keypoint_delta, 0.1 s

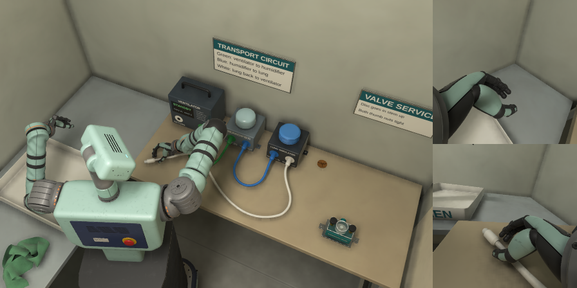R -319 1549 1093, -52 79 -33, -61 -7 79, 26, tips 12 20 104, 20 59 105, 5 59 105. L -667 1320 1119, 63 66 41, 65 -18 -74, 23, tips 13 -21 104, 20 -57 106, 5 -57 105. Base. Camera 1569, -2 80 60, 100 3 0

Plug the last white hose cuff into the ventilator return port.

R497507497500499501500499501t500500500i500500500m500500500 L501499499497501504503500497t500501500i500500500m500500500 B500500500
